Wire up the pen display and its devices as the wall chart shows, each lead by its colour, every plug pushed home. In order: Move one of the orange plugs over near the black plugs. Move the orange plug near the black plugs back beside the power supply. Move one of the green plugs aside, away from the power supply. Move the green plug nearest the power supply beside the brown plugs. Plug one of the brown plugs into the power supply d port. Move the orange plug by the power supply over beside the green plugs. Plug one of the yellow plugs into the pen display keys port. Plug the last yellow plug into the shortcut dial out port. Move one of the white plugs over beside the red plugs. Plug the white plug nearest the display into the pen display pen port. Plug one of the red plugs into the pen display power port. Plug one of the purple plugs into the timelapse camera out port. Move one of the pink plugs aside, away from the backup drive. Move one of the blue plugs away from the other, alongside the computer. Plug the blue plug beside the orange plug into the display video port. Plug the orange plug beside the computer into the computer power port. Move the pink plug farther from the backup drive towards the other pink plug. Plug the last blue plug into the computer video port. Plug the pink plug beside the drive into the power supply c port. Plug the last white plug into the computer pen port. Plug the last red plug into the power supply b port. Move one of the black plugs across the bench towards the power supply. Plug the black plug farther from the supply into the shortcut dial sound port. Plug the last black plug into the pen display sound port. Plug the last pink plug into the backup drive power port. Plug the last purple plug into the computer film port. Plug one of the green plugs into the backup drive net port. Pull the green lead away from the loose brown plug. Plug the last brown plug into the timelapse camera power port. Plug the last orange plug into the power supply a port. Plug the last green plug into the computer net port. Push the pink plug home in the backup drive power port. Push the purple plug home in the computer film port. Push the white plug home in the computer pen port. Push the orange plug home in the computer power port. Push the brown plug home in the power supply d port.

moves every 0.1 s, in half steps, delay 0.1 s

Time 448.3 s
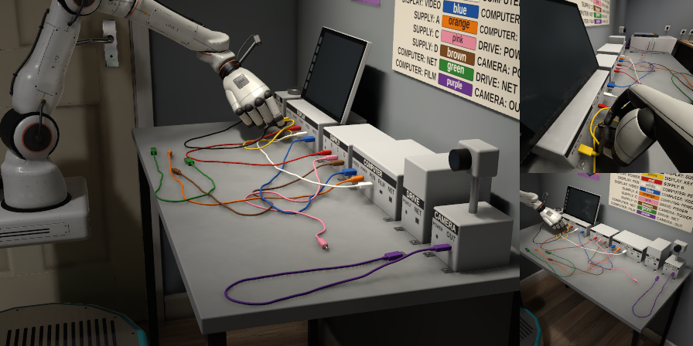C518 R513627734553583514522503402000t523555653i526580657m509564589r486562579l468559572e389535703

hold
hold
R503496496
R505494497
hold
Rt504515493i503485491
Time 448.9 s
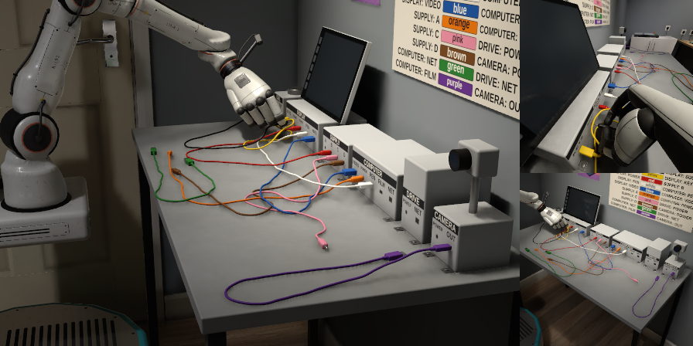C518 R514626733553583514522503402000t523555653i526580657m509564589r486562579l468559572e389535703

hold
R499498498
hold
R506498499
R510498501
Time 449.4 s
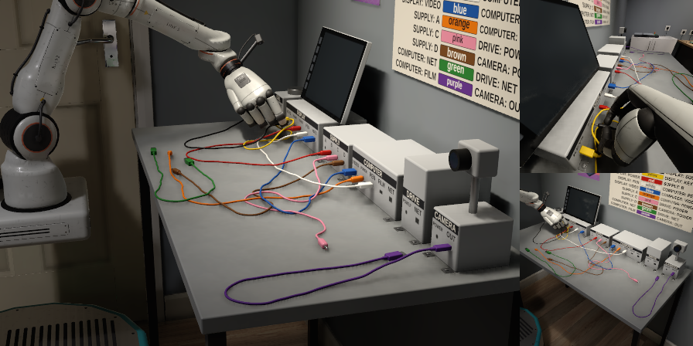C518 R514626734553583514522503402000t523555654i527580657m509564589r486562579l468559572e389535703

R507500501
Rt505516492i503483490
Rt505518491i503481489
Rt505519490i501480487
hold
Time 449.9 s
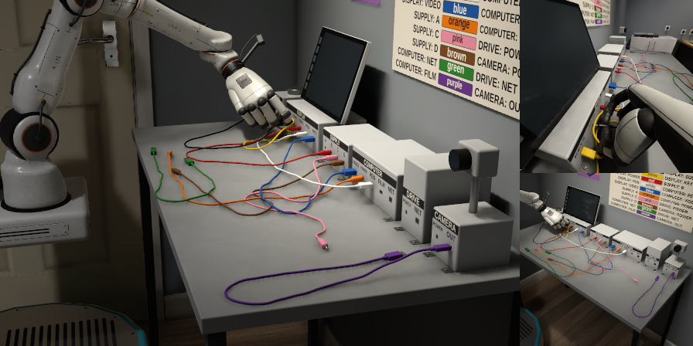C518 R515626734554583514522503402000t522556653i528580657m509564589r486562579l468559572e390536704

hold
R503498501
R505498502
hold
hold
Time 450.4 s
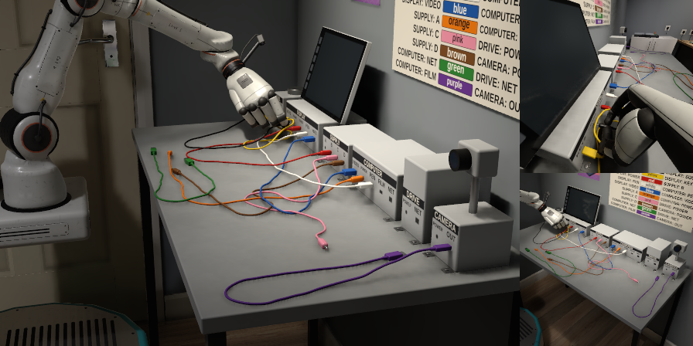C518 R515627734553583514521503402000t521556653i526580657m509564589r486562579l468559572e390536704

R505496502
R508496502
hold
hold
R498496501
R493498499
